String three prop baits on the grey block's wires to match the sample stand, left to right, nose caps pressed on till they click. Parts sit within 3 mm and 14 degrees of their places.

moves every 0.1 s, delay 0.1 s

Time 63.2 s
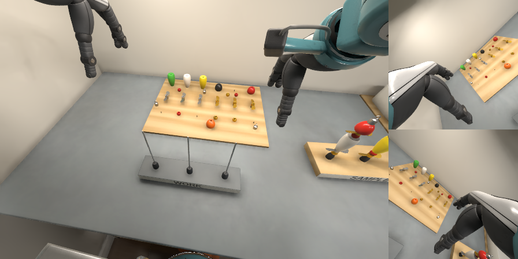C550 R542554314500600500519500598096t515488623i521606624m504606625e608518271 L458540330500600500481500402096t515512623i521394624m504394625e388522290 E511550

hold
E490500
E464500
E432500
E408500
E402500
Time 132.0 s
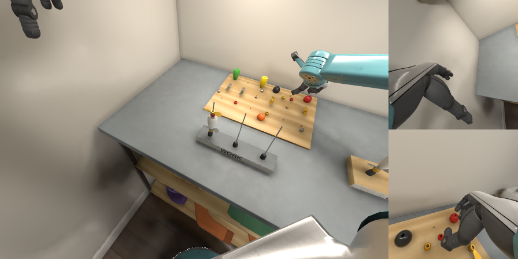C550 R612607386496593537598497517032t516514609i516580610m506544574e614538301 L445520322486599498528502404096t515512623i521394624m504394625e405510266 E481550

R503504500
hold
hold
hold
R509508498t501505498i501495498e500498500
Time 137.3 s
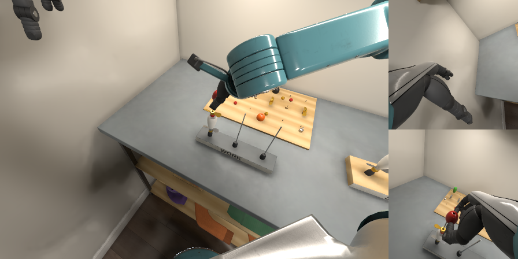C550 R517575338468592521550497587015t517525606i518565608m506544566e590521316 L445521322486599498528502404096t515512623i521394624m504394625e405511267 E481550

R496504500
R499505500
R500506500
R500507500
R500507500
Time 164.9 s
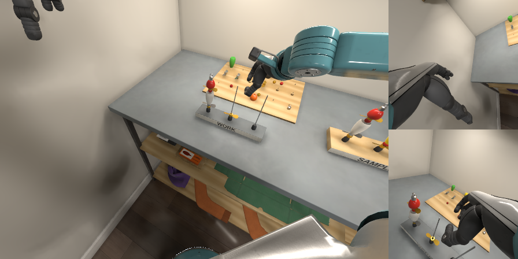C550 R541578359465592516529495595022t517521606i517573607m506543574e618531296 L445521322486599498528502404096t515512623i521394624m504394625e405511267 E481550

R499525544500497500500e484499518
R499530544501496500500
R499530544501496500500
R499532543500496500500
R498531543501497500500
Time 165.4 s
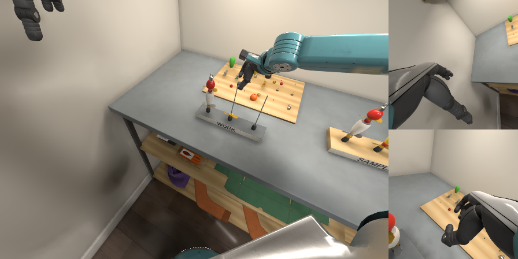C550 R541591382465593513523495597022t517521606i517573607m506544574e609532305 L445521322486599498528502404096t515512623i521394624m504394625e405511267 E481550

R499531542501497500500e471508522
R499531540501497500500
R501529534
R502525526
R503519517
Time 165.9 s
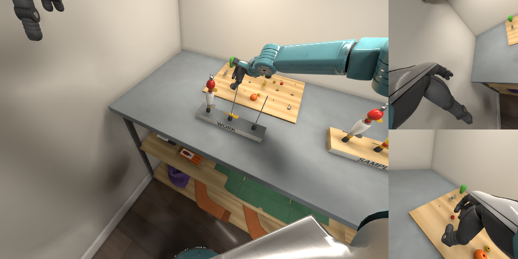C550 R541607402464593511519495598022t517521606i517573607m506544574e595537316 L445521322486599498528502404096t515512623i521394624m504394625e405511267 E481550

R502513510
R502507505
R501504503
hold
hold
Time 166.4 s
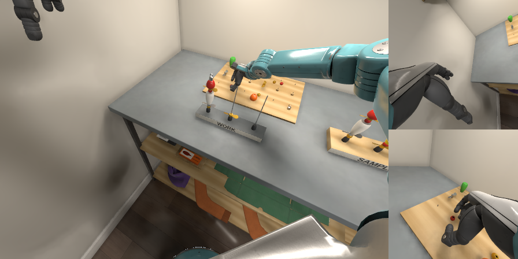C550 R541612406464592512519495598022t517521606i517573607m506544574e589541318 L445521322486599498528502404096t515512623i521394624m504394625e405511267 E481550

hold
R503506507t500505500i500495500
R505513515
R504516515i500495500
R502515510i500495500
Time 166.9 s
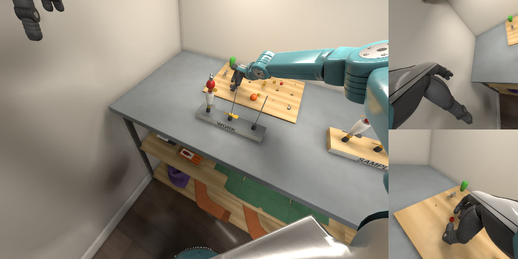C550 R543615410464593512519495598016t517525606i517569607m506544574e586543319 L445521322486599498528502404096t515512623i521394624m504394625e405511267 E481550

R502511505t500501500i500495500
R501507502t501502500i501495500
Rt501503500i501495500
Rt500504500i500495500
Rt500504500i500495500
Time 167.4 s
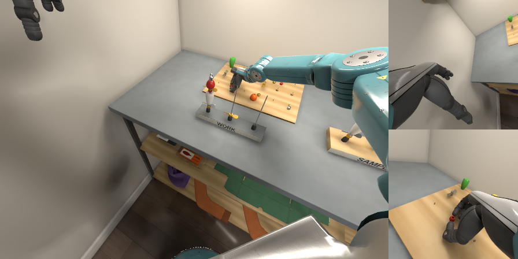C550 R543619412464592512519495598010t518527606i518561608m506544574e583547321 L445521322486599498528502404096t515512623i521394624m504394625e405511267 E481550

Rt500504500i500495500
R500499500t500504500i501495500
R500494500t500504500i501495500
R500485499t500501499i500499499
R499477495t500503498i500497497m500500497e511482497
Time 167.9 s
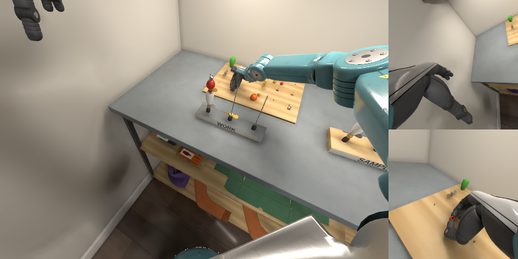C550 R543617411464593512519495598003t517531607i519556609m506544574e583547320 L445521322486599498528502404096t515512623i521394624m504394625e405511267 E481550

R498470485500501500500t500501499i500498498e519474494
R497467475499502500500t501502499i501497498m500500497
R495466465499505500500i501496498m500500497
R494467458500507500500t501503499m500500497
R493467455500509500500t500503499i501495498m500500497
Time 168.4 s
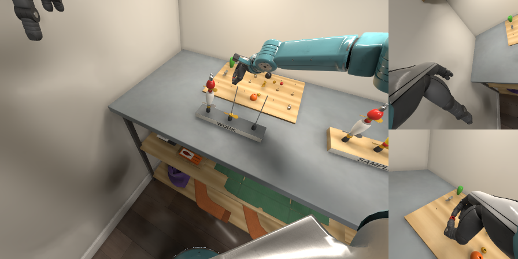C550 R541601400465593514524495597003t518532606i519557608m507544570e594535316 L445521322486599498528502404096t515512623i521394624m504394625e405511267 E481550

R493468455500509500500t500504498m500500497
R493468455499509500500i501493497m500500497e517486486
R492469455499508500500i501493496m500500497
R492469454499508500500t500504498m500500497
R493470454499509500500m500501498
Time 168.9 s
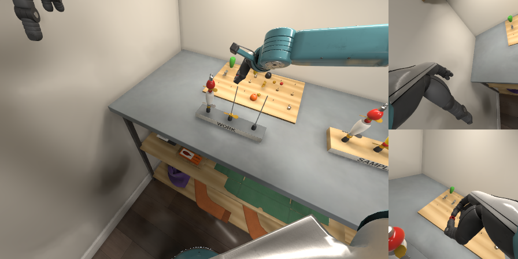C550 R538584377467592520539494592002t518533607i519557608m507544565e606529308 L445521322486599498528502404096t515512623i521394624m504394625e405511267 E481550

R493471453499509500500m500501498
R494475455499507499500e500486496
R496485462499504499500
R498496472
R501505487
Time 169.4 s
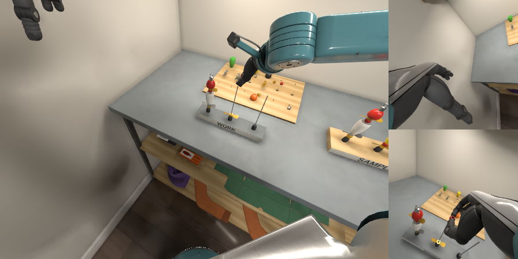C550 R536572355470592524550494587002t518533607i519557608m507545563e608523304 L445521322486599498528502404096t515512623i521394624m504394625e405511267 E481550

R502508499t500503498i501494497
R502508503499500500500t499501499i500496498
R501505503m500500502
hold
Rt500501499m500499503
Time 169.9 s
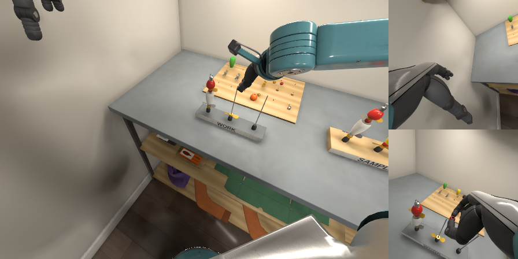C550 R536575354470593523550495587003t518533607i518557609m507545564e609525304 L445521322486599498528502404096t515512623i521394624m504394625e405511267 E481550

hold
hold
R498499503
R495499505
R494500505
R496502504
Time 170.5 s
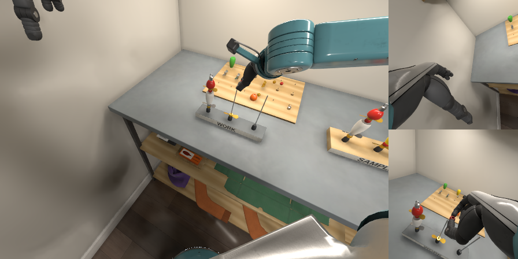C550 R535575355470593523550495587002t518533607i518557609m507544566e608524305 L445521322486599498528502404096t515512623i521394624m504394625e405511267 E481550

R498504503
R499505501
R499506500
R500507500
R500510500
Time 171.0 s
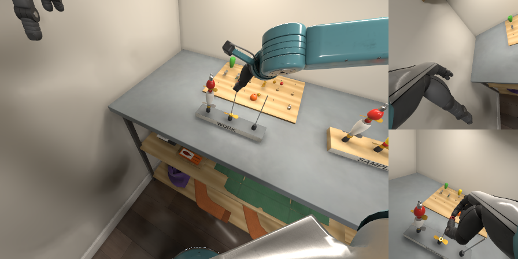C550 R534577356470593523550495587002t518533607i518557609m507544566e606525306 L445521322486599498528502404096t515512623i521394624m504394625e405511267 E481550

R500514500
R500522500e497505504
R500529500e497507504
R500538500e496512506
R500543500
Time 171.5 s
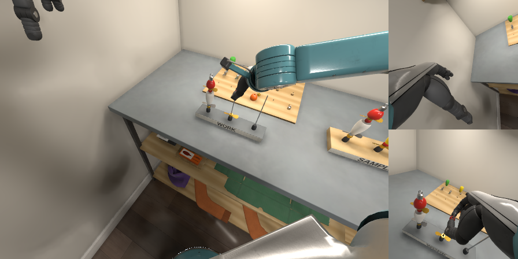C550 R534586356470593523550495587002t518533607i518557609m507544566e605527308 L445521322486599498528502404096t515512623i521394624m504394625e405511267 E481550

R500541500
R500533500
R500523500
R500515500
R500507500
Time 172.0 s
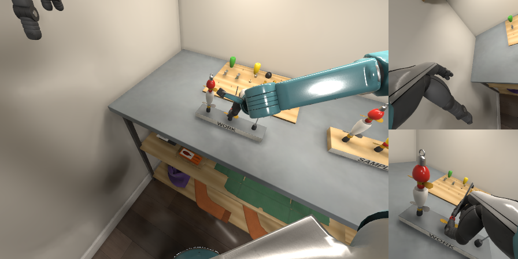C550 R534605356470593523550495587002t518533607i518557609m507544566e602535311 L445521322486599498528502404096t515512623i521394624m504394625e405511267 E481550

hold
hold
R500500500t500501499i501497498m500500501
R500501500t500500499i500499500m500500501
Rt500499500i500501500m500500499
R500499500t500498500i500501500m500500499
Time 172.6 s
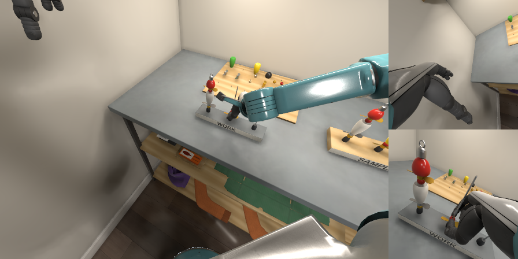C550 R534607356470593523550495587002t518533607i519557609m507544567e602536311 L445521322486599498528502404096t515512623i521394624m504394625e405511267 E481550

R501493500t500498500i500502499
R501485499t500497501i500502500
R502474499t500495500i499507500m500500502
R503464498t499491501i498512500m500500505
R504454498t498489501i498516499m500500506
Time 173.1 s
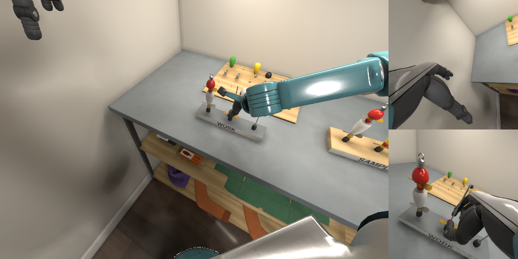C550 R534601356470592523550495587009t518528607i518561609m507544566e604534310 L445521322486599498528502404096t515512623i521394624m504394625e405511267 E481550

R505448499t497488504i498515501m500500505e510480489
R508447506500501500500t499492502m500500503
R514452516499503500500t499496500i499504501m500500502
R521467530499504500500t500499499
R527483540499505500500
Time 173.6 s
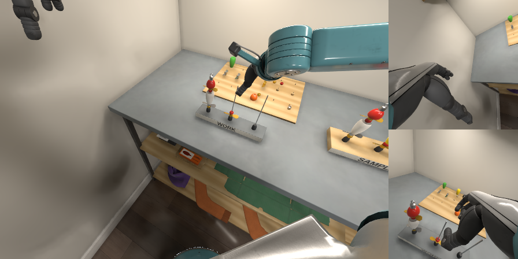C550 R538575358470593523551495586032t516514610i515580609m507543573e610526304 L445521322486599498528502404096t515512623i521394624m504394625e405511267 E481550

R528493544500504500500
R525497541500504500500e500499500
R520498532e499499501
R515498523e498500502
R508499513m500500501e500500500
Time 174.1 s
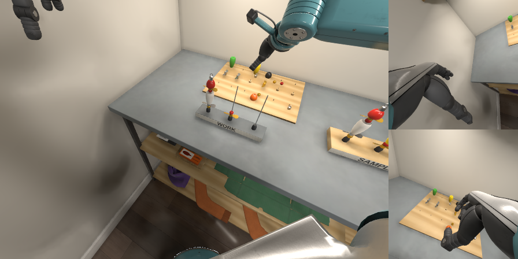C550 R551570378471593524557497582032t515514609i515580609m507543574e610525303 L445521322486599498528502404096t515512623i521394624m504394625e405511267 E481550

hold
hold
hold
hold
B504498500
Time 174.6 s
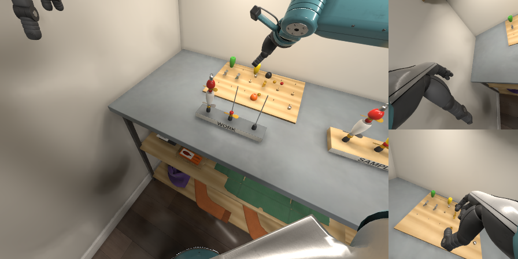C550 R553570382472593524557496582032t515514609i515580609m507543574e610525303 L445521322486599498528502404096t515512623i521394624m504394625e405511267 E481550

R500501500 B516494500
B530489500
B542484500
B547482500
B545483500
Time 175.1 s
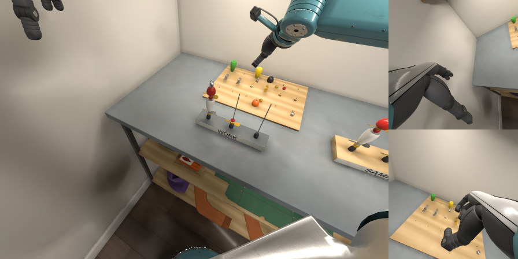C550 R553570382472593525557496582032t515514609i515580609m507543575e610525303 L445521322486599499528502404096t515512623i521394624m504394625e405511267 E481550

B535486500
B521492500
hold
hold
hold
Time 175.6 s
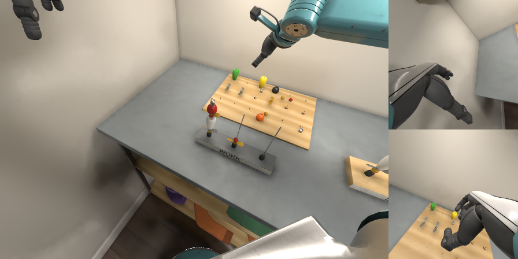C550 R553570381472593524557496582032t515514609i515580609m507543575e610525302 L445521322486599498528502404096t515512623i521394624m504394625e405510266 E481550

hold
hold
hold
hold
hold
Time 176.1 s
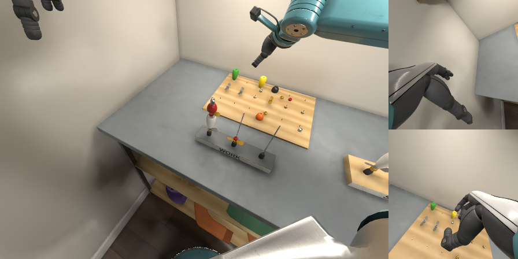C550 R553570382472593524557496582032t515514609i515580609m507543575e610525303 L445521322486599498528502404096t515512623i521394624m504394625e405511267 E481550

hold
R504504506
R509509512
R514518519500501500500
R516526523500503500500
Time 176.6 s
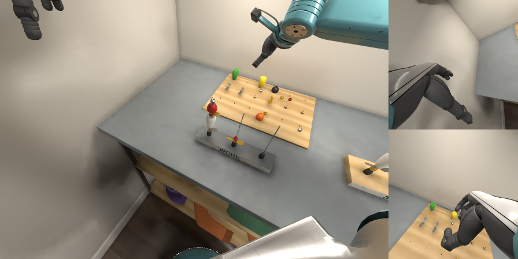C550 R555572384472593524557496582032t515514609i515580609m507543575e610526304 L445521322486599498528502404096t515512623i521394624m504394625e405511267 E481550

R519534527500504500500
R521538529500504501500
R521540530500504501500e487510512
R521539529500504500500
R518534524
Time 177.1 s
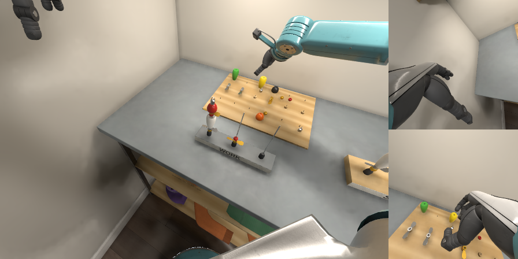C550 R565589398472593525562498578032t515514609i515580609m507543575e605532308 L445521322486599498528502404096t515512623i521394624m504394625e405511267 E481550

R515529518501502500500
R511520512
R508513508
R504507504
R502504502500500500500
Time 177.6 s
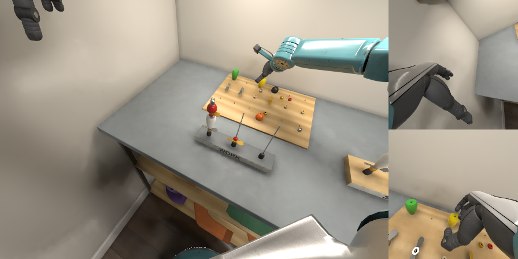C550 R572603407473593526564497576032t515514609i515580609m507543575e600537313 L445521322486599498528502404096t515512623i521394624m504394625e405511267 E481550

hold
hold
hold
R508504504t501505497i501495498
R514509509
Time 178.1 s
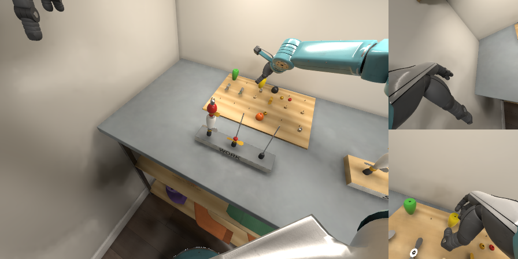C550 R573604408473593526564497576032t515514609i515580609m507543575e600538313 L445521322486599498528502404096t515512623i521394624m504394625e405511267 E481550

R513514508
R507516504t501505500i501495500
R503513501t500504500i500495500
R501508501i500495500
R500504501t500502500i500495500
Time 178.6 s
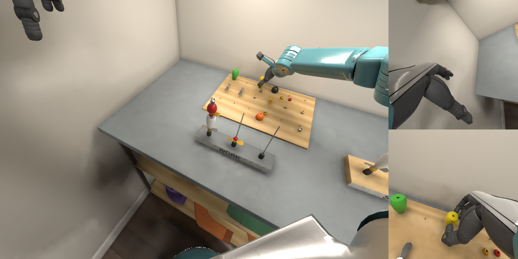C550 R577610410473593526564497576020t517522606i517571608m507543575e598542314 L445521322486599498528502404096t515512623i521394624m504394625e405511267 E481550

R500502500i500495500
Rt501503500i501495500
R501499500t501503500i501495500
R500496500t500500499i500499500
R500491500t499501499i500498499m500500499
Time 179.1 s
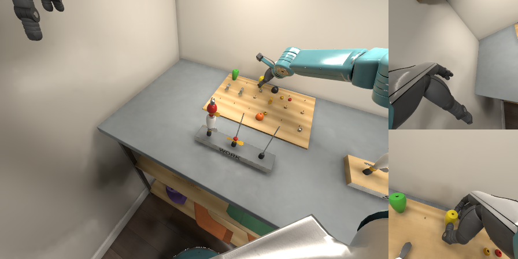C550 R577611411473593526564497576015t517524607i518565608m507543575e597542314 L445521322486599498528502404096t515512623i521394624m504394625e405511267 E481550

R499485498t500504499i501496498m500500497e504491499
R497480495i501496498e508488495
R493475486500497500500t501505499i501494498m500500497e516485489
R489472477500494500500t501505498m500500497
R486474469500489500500t500505498i501493498m500500497
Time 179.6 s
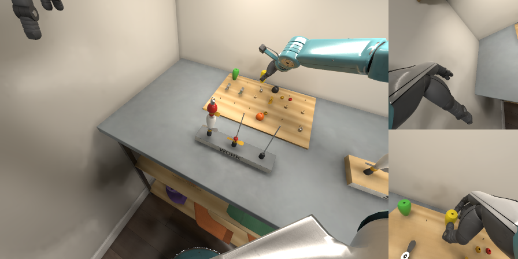C550 R575601406472593526562497578013t517526607i518565608m507544571e601537311 L445521322486599498528502404096t515512623i521394624m504394625e405511266 E481550

R483478466499485500500t500505498m500500497
R482481464499482500500i501493497m500500497
R482482463499481500500m500500497
R482482463500481500500m500500497
R481482463500481500500
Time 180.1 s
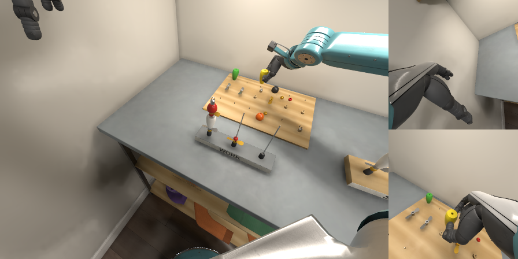C550 R566590388467593517538497592013t518526607i517565608m507544566e615534300 L445521322486599498528502404096t515512623i521394624m504394625e405511267 E481550

R481482463499481501500m500501498
R481482464499481501500
R481482464499481500500
R482482464500481500500
R482482464499481500500
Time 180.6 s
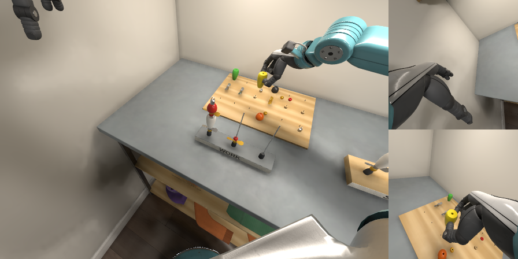C550 R557580368463593505506497600013t518526607i517565608m507545564e623536289 L445521322486599498528502404096t515512623i521394624m504394625e405511267 E481550

R481481464499481501500
R481482463499481500500
R481482464500481500500
R481482464500481500500
R481482464499482501500
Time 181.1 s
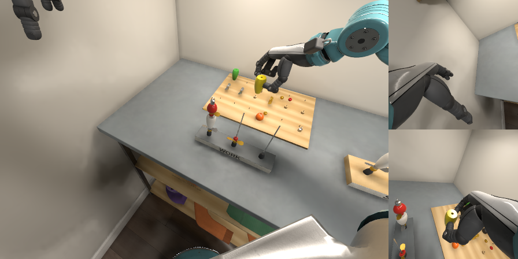C550 R547571348464593493472496596013t518526607i517565608m507545564e627537282 L445521322486599498528502404096t515512623i521394624m504394625e405511267 E481550

R480482463499483501500
R480484464499485500500
R482492470499490500500
R484500478
R489506490
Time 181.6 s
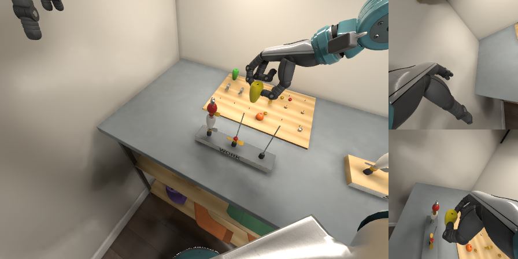C550 R537564330466593484450497586013t518526607i517565608m507545564e627537281 L445521322486599498528502404096t515512623i521394624m504394625e405511267 E481550

R494508500500499500500
R498508503
R499505503
hold
hold
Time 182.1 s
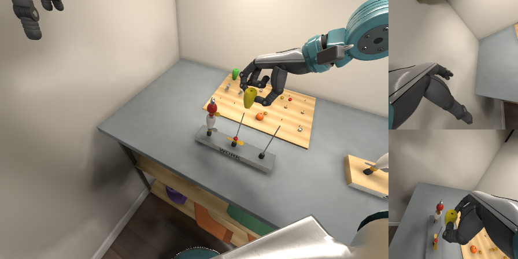C550 R535567330467593483449497586013t518526607i517565608m507545564e627536282 L445521322486599498528502404096t515512623i521394624m504394625e405511267 E481550

hold
R499501497499500502500
R498502495498500504500
R498503494497501504500
R498504496498500503500t499505497m500501499
R498505497499500502500
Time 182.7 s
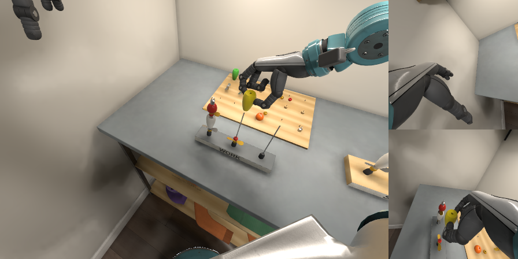C550 R534568328462591481450497586013t518526607i517565608m507545564e627537281 L445521322486599498528502404096t515512623i521394624m504394625e405511267 E481550

R499505499
R500505500
R500507500
R500510500
R500513500
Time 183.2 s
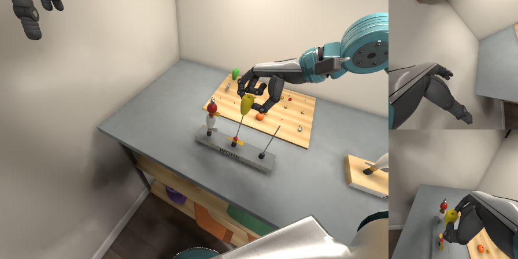C550 R534570327461590480449497586013t517527607i517565608m507546563e628538280 L445521322486599498528502404096t515512623i521394624m504394625e405511267 E481550

R500519500
R500526500
R500533500
R500538500
R500536500
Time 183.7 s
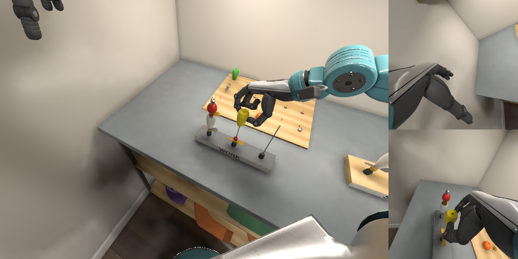C550 R534584327461590480449497586013t517527607i517565608m507546563e628539279 L445521322486599498528502404096t515512623i521394624m504394625e405511267 E481550

R500530500
R501521500
R500514500
hold
R500502500
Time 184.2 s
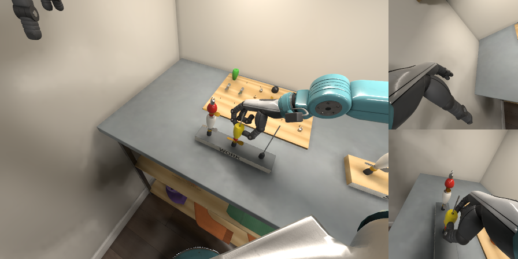C550 R533596327461590480449497586013t517527607i517565608m507546563e627540281 L445521322486599498528502404096t515512623i521394624m504394625e405511267 E481550

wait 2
Rt500502499i501496499
R500501500t501500500i500499500
Rt500499500i500501500
R501500501t500498500i500502500
R505497503t499497500
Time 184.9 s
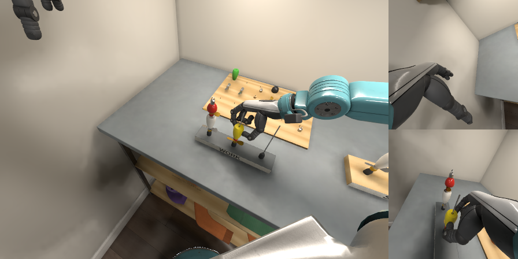C550 R534597327461590480449497586015t518526607i517566608m507546563e627541281 L445521322486599498528502404096t515512623i521394624m504394625e405511267 E481550

R511494507t499497500i500503500
R519490514t499493500i499508499m500499504
R525489521t498490502i498512501m500498507
R529492528500504500500t499492502m500498507
R530497533500510499500m500499507
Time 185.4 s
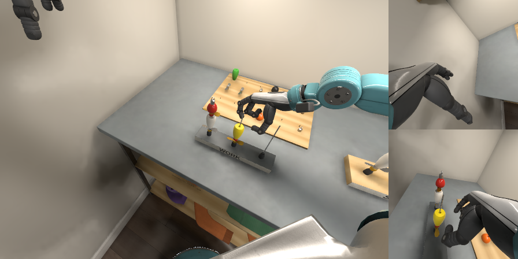C550 R541593333461590480449497586026t516518608i516575608m507544567e629541277 L445521322486599498528502404096t515512623i521394624m504394625e405511267 E481550

R527502533500515499500t500499500
R522504531500518499500
R519506529500519499500
R519506529500520498500m500500501
R519506529500520498500
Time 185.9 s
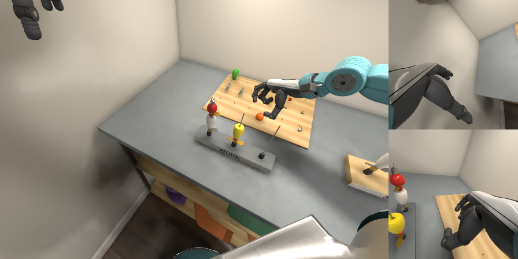C550 R554594350458590490473498596032t516514609i516580609m507543573e629540278 L445521322486599498528502404096t515512623i521394624m504394625e405511267 E481550

R519506529500520499500
R519506529500519499500
R519506529501520499500
R518506529501520498500
R518506528500520498500
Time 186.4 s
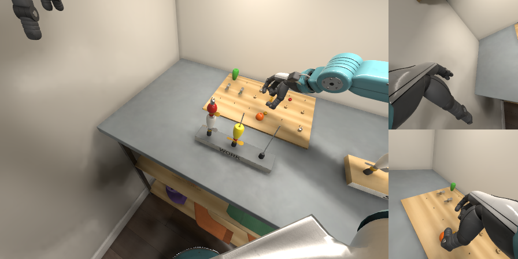C550 R564597366459591505509498600032t515514609i516580609m507543574e626540283 L445521322486599498528502404096t515512623i521394624m504394625e405511267 E481550

R518505529500520499500e491495519
R518505529500520499500
R519505529501520499500
R519507529500519499500
R519508530500519498500
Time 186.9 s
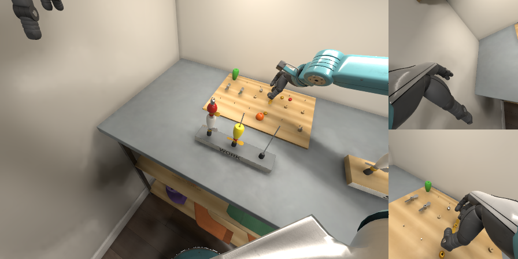C550 R574600381466592518543498590032t515514609i516580609m507543574e621538292 L445521322486599498528502404096t515512623i521394624m504394625e405511267 E481550

R519510531500518498500
R519514528500512499500
R518517524500506500500
R514515515
R508511508
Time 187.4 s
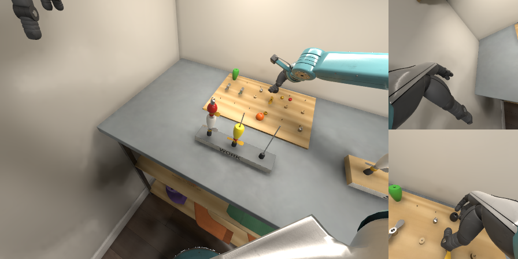C550 R584606397473593526564498577032t515514609i516580609m507543574e612540303 L445521322486599498528502404096t515512623i521394624m504394625e405511267 E481550

R504507504
R502504502
R501502501
hold
hold
